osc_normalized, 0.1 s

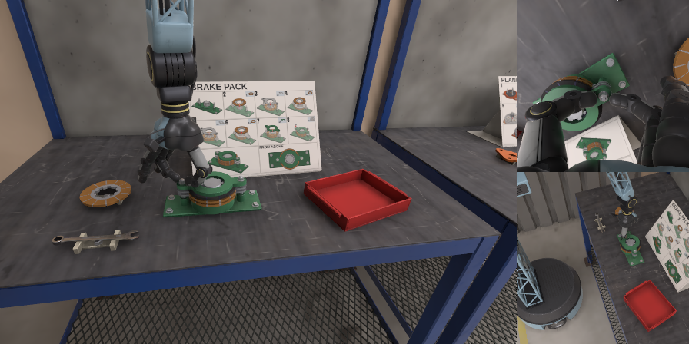R 628 -263 75, 0 0 -100, 62 78 0, 19, tips 0 -21 157, 30 104 172, 0 21 160, -30 105 172. Base. Camera -1 -283 447, 84 -24 -49, -25 -97 4

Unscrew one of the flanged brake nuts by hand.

[-0.004, 0.001, 0.000, 0.005, -0.006, -0.289, 0.82, 0.000, 0.028, 0.000, 0.000, 0.064, -0.051, 0.000, -0.016, -0.006, 0.000, 0.075, -0.063, 0.000, 0.000, 0.000]
